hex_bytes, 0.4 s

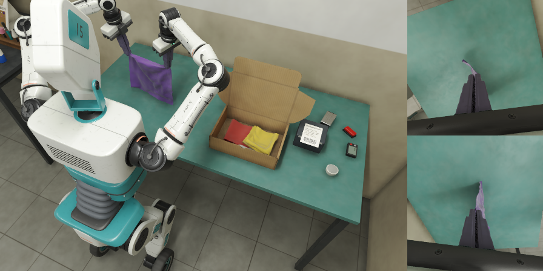R -153 762 1019, -15 96 24, -70 7 -71, 2. L -344 758 1114, 7 98 17, 59 -18 79, 3. Base. Camera 1018, 0 77 63, 100 -1 0

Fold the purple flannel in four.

8325D36B884E7554FEFFF7419546EB79781B61EF97800800800
